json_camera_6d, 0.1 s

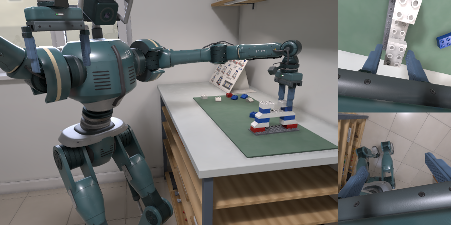R -246 -113 608, 4 95 31, -69 25 -68, 110. L 465 -43 1052, 2 95 30, -18 -29 94, 45. Base. Camera 1266, -4 -95 -31
{"right": {"position": [-0.246, -0.113, 0.608], "rotation": [0.718, 0.190, -0.669, -0.695, 0.246, -0.676], "gripper": 0.110}, "left": {"position": [0.465, -0.043, 1.052], "rotation": [-0.983, 0.078, -0.167, -0.183, -0.294, 0.938], "gripper": 0.045}, "base": [0.000, 0.000, 0.000]}

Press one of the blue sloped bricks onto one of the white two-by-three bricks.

{"right": {"position": [-0.246, -0.113, 0.608], "rotation": [0.718, 0.190, -0.669, -0.695, 0.246, -0.676], "gripper": 0.110}, "left": {"position": [0.465, -0.056, 1.049], "rotation": [-0.983, 0.078, -0.167, -0.183, -0.294, 0.938], "gripper": 0.045}, "base": [0.000, 0.000, 0.000]}
